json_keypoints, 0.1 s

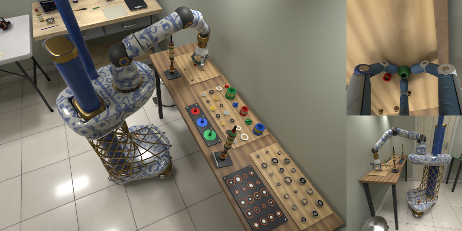R 619 14 787, -1 0 -100, 43 -90 -1, 31, tips 0 -23 133, 20 12 132, -20 12 132. Base. Camera -251 -774 1760, 37 46 -81, 77 -63 -1
{"arm": {"points": [620.7, 13.4, 907.3, 608.3, 37.0, 787.5, 630.5, -9.0, 787.0], "thumb": [0.0, -23.5, 132.6], "index": [20.3, 11.9, 132.2], "middle": [-20.4, 11.6, 132.3]}, "base": [0.0, 0.0, 0.000]}

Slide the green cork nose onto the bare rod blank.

{"arm": {"points": [621.3, 13.4, 908.8, 610.4, 33.3, 789.0, 629.1, -5.6, 788.6], "thumb": [0.0, -19.4, 132.5], "index": [16.7, 10.0, 132.0], "middle": [-17.0, 9.9, 132.2]}}
